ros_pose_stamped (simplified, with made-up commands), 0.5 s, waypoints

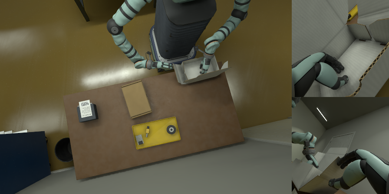R 386 -202 798, 30 88 -37, 37 25 89, 39, tips 12 13 105, 18 64 105, 3 65 105. L 434 14 732, 4 -10 -99, -99 14 -5, 17, tips 14 -29 102, 17 -59 105, 4 -59 104. Base. Camera 706 -438 1975, -13 3 -99, 22 97 0
right_pose: {position: {x: 0.3862, y: -0.2017, z: 0.7984}, orientation: {x: 0.244, y: 0.792, z: 0.559, w: 0.016}}
right_gripper: {position: 0.0393}
right_thumb: {thumb_x: 0.0123, thumb_y: 0.0130, thumb_z: 0.1049}
right_index: {index_x: 0.0180, index_y: 0.0644, index_z: 0.1053}
right_middle: {middle_x: 0.0032, middle_y: 0.0654, middle_z: 0.1053}
left_pose: {position: {x: 0.4343, y: 0.0135, z: 0.7321}, orientation: {x: 0.654, y: -0.754, z: 0.050, w: 0.018}}
left_gripper: {position: 0.0173}
left_thumb: {thumb_x: 0.0138, thumb_y: -0.0291, thumb_z: 0.1021}
left_index: {index_x: 0.0173, index_y: -0.0592, index_z: 0.1051}
left_middle: {middle_x: 0.0037, middle_y: -0.0588, middle_z: 0.1036}
base: {forward: 0.0000, left: 0.0000, turn_left: 0.000}

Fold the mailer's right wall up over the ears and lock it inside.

right_pose: {position: {x: 0.3958, y: -0.1704, z: 0.8089}, orientation: {x: 0.191, y: 0.816, z: 0.545, w: 0.025}}
right_gripper: {position: 0.0404}
right_thumb: {thumb_x: 0.0124, thumb_y: 0.0129, thumb_z: 0.1049}
right_index: {index_x: 0.0179, index_y: 0.0673, index_z: 0.1053}
right_middle: {middle_x: 0.0032, middle_y: 0.0654, middle_z: 0.1056}
left_pose: {position: {x: 0.4323, y: 0.0140, z: 0.7218}, orientation: {x: 0.654, y: -0.754, z: 0.046, w: 0.022}}
left_gripper: {position: 0.0260}
left_thumb: {thumb_x: 0.0126, thumb_y: -0.0202, thumb_z: 0.1045}
left_index: {index_x: 0.0181, index_y: -0.0591, index_z: 0.1058}
left_middle: {middle_x: 0.0039, middle_y: -0.0592, middle_z: 0.1052}
base: {forward: 0.0000, left: -0.0001, turn_left: 0.000}
